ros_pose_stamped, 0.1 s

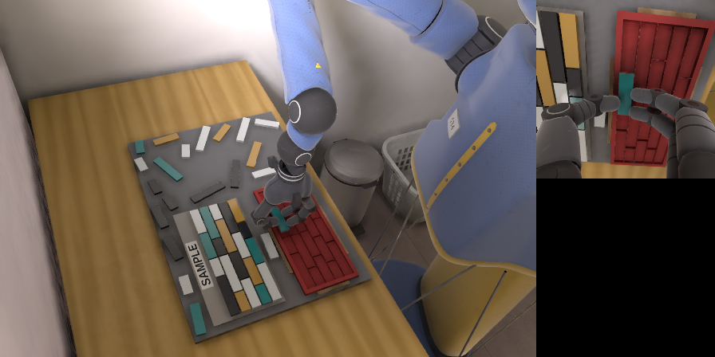R 539 87 41, 0 -1 -100, -92 -39 1, 14, tips 0 -20 159, 15 17 160, -15 17 160. Base. Camera 683 786 1033, -9 -64 -76, -100 3 9
pose: {position: {x: 0.5393, y: 0.0869, z: 0.0415}, orientation: {x: 0.835, y: -0.550, z: 0.001, w: 0.005}}
gripper: {position: 0.0139}
thumb: {thumb_x: 0.0000, thumb_y: -0.0198, thumb_z: 0.1589}
index: {index_x: 0.0152, index_y: 0.0166, index_z: 0.1603}
middle: {middle_x: -0.0152, middle_y: 0.0166, middle_z: 0.1603}
base: {forward: 0.0000, left: 0.0000, turn_left: 0.000}

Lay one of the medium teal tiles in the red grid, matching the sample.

pose: {position: {x: 0.5371, y: 0.0890, z: 0.0401}, orientation: {x: 0.833, y: -0.553, z: -0.002, w: 0.000}}
gripper: {position: 0.0000}
thumb: {thumb_x: 0.0000, thumb_y: -0.0153, thumb_z: 0.1569}
index: {index_x: 0.0152, index_y: 0.0133, index_z: 0.1590}
middle: {middle_x: -0.0152, middle_y: 0.0133, middle_z: 0.1591}
